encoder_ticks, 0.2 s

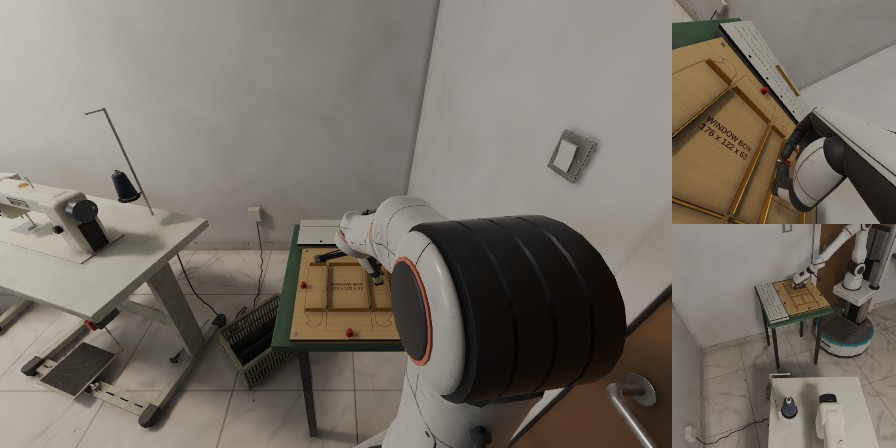R joints 15 -1 129 -65 35 41, 508 -227 863, -18 -31 -93, 88 -48 -1, 0, tips 25 51 155, 26 79 157, 9 62 97, -15 58 87, -30 57 79. Torso joints 390. Base. Head -23 36. Camera 21 122 1473, 75 -32 -59, -39 -92 0
2223,2034,3512,1313,2446,2516,0,25,51,155,26,79,157,9,62,97,-15,58,87,-30,57,79,390,0,0,2048,1787,2457

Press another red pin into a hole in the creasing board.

2247,2017,3512,1538,2359,2376,0,25,52,154,27,77,156,9,62,98,-14,58,87,-30,57,78,390,0,0,2048,1787,2457
